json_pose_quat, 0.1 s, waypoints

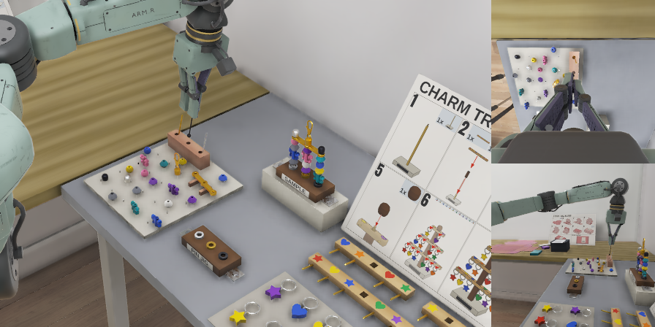R 810 103 127, -6 14 -99, 96 -26 -9, 1. Base. Camera -168 -657 935, 67 43 -61, 56 -83 2
{"arm": {"position": [0.810, 0.103, 0.127], "rotation": [0.072, -0.793, -0.605, -0.018], "gripper": 0.001}, "base": [0.000, 0.000, 0.000]}

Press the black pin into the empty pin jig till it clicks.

{"arm": {"position": [0.801, 0.094, 0.146], "rotation": [0.080, -0.794, -0.603, -0.015], "gripper": 0.000}}
